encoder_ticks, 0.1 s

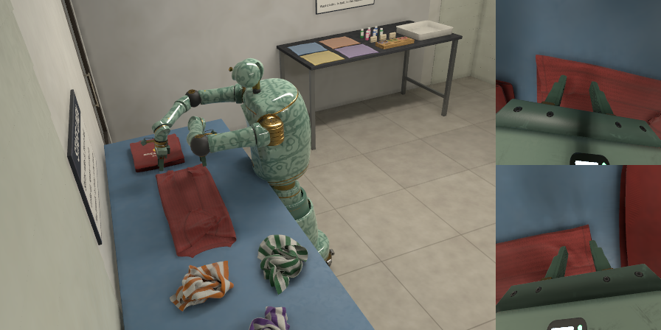R joints 102 16 -101 72 -120 86 -155, 625 -78 872, 20 2 -98, 14 -99 1, 42. L joints 101 6 -97 102 -123 101 -108, 406 -37 881, -1 1 -100, -13 99 1, 44. Torso joints 250. Base. Camera 423 1905 1986, -11 -85 -51, -98 18 -9
3212,2231,897,2872,678,3028,284,42,3202,2121,949,3207,653,3202,817,44,250,0,0,2048

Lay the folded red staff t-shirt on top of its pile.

3201,2203,897,2813,682,3014,260,42,3183,2031,939,3101,651,3183,810,44,250,0,0,2048
